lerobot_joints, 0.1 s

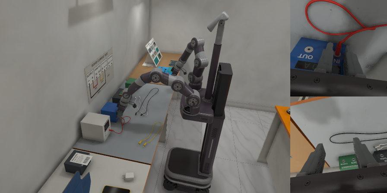R joints 49 -16 33 132 53 24 -97, 291 -346 960, 43 0 -90, 0 100 0, 60. L joints 6 47 11 76 3 29 -9, 607 243 857, 28 0 -96, -1 100 0, 25. Torso joints 656. Base. Camera 72 1585 1869, 21 -84 -50, -97 -25 2
{"right_j1.pos": 49.4, "right_j2.pos": -16.4, "right_j3.pos": 32.8, "right_j4.pos": 131.5, "right_j5.pos": 53.1, "right_j6.pos": 23.9, "right_j7.pos": -96.9, "right_grip.pos": 64, "left_j1.pos": 6.3, "left_j2.pos": 47.3, "left_j3.pos": 11.3, "left_j4.pos": 76.3, "left_j5.pos": 3.4, "left_j6.pos": 29.1, "left_j7.pos": -8.7, "left_grip.pos": 27, "t1.pos": 655.6, "forward.pos": 0.0, "left.pos": 0.0, "turn_left.pos": 0.0}

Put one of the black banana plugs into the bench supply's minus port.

{"right_j1.pos": 49.5, "right_j2.pos": -16.4, "right_j3.pos": 32.9, "right_j4.pos": 131.5, "right_j5.pos": 53.1, "right_j6.pos": 23.9, "right_j7.pos": -97.0, "right_grip.pos": 64, "left_j1.pos": 5.1, "left_j2.pos": 42.4, "left_j3.pos": 12.0, "left_j4.pos": 80.8, "left_j5.pos": 0.4, "left_j6.pos": 28.8, "left_j7.pos": -1.1, "left_grip.pos": 27, "t1.pos": 655.6, "forward.pos": 0.1, "left.pos": 0.0, "turn_left.pos": 0.0}
